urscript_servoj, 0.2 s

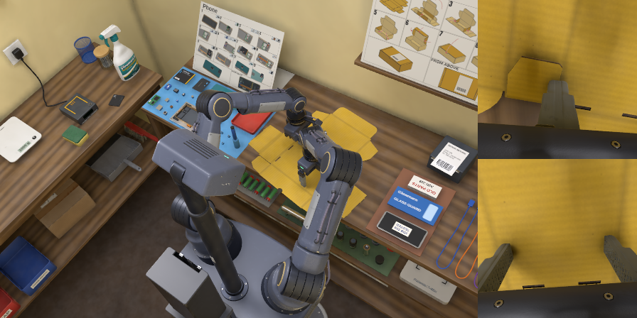R joints -22 54 10 88 -32 54 -29, 473 21 15, 0 0 -100, 98 -18 0, 100. L joints -1 50 11 77 -27 59 -71, 565 132 29, -1 -9 -100, -100 7 0, 0. Torso joints 448. Base. Camera -317 -519 1511, 38 44 -81, 60 -79 -15
servoj([-0.3844, 0.9344, 0.1678, 1.5297, -0.5584, 0.9411, -0.5037]) # right
rq_move(23) # right
servoj([-0.0179, 0.8767, 0.1847, 1.3363, -0.4668, 1.0356, -1.2379]) # left
rq_move(255) # left
set_torso([0.448])
set_base([0.000, 0.000, 0.0000])

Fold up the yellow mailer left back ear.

servoj([-0.3813, 0.9504, 0.1621, 1.5330, -0.5657, 0.9220, -0.5032]) # right
servoj([-0.0190, 0.7198, 0.1305, 1.5494, -0.4543, 0.9652, -1.0684]) # left
set_torso([0.447])
set_base([0.000, 0.000, -0.0007])
